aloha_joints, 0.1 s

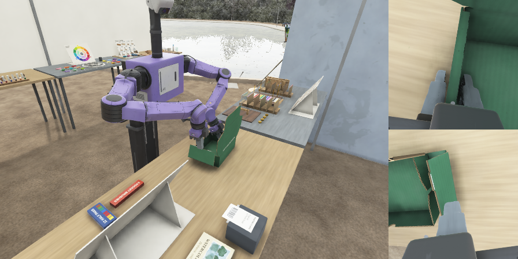R joints 82 65 88 116 -67 -88 78, 452 -218 938, 4 17 -98, -2 -98 -18, 0. L joints 77 32 63 113 -125 -89 124, 462 105 806, 55 11 -83, -3 -99 -15, 23. Torso joints 792. Base. Camera 833 -1007 1514, -41 77 -48, 88 48 3
[1.335, 0.559, 1.099, 1.966, -2.181, -1.549, 2.166, 0.24, 1.436, 1.135, 1.530, 2.029, -1.163, -1.534, 1.362, 0.00, 0.792, 0.000, 0.000, 0.000]

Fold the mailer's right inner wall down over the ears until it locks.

[1.311, 0.540, 1.084, 1.936, -2.226, -1.556, 2.201, 0.24, 1.307, 1.238, 1.541, 1.944, -1.125, -1.334, 1.051, 0.00, 0.792, 0.000, 0.000, 0.000]
